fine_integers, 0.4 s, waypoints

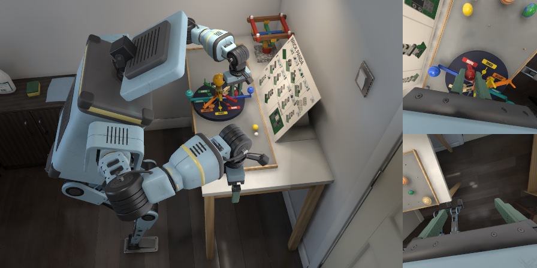R 445 -400 321, 0 0 -100, 0 -100 0, 110. L 563 181 133, 0 0 -100, -97 -26 0, 23. Base. Camera 309 -994 1299, 5 63 -77, 99 -11 -3
44452,-40010,32079,31410,3,14,11000,56279,18133,13279,24882,-19141,64,2280,0,0,0

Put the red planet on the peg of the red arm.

44456,-40030,32064,31415,1,15,11000,56384,18157,12918,24880,-19162,112,2063,9,-3,-1
